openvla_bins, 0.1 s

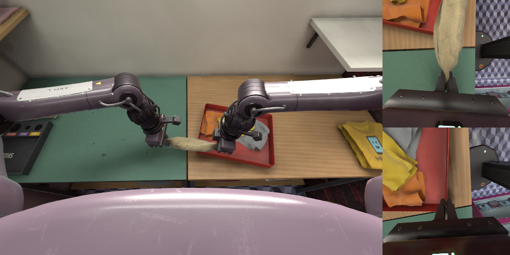R 106 77 610, -14 49 86, -11 86 -50, 5. L -99 59 621, 21 51 83, -11 86 -50, 5. Base. Head 0 60. Camera 682, 0 -50 -86

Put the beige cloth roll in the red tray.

137 128 128 129 131 130 10 137 126 129 128 129 129 11 128 128 128 128 128
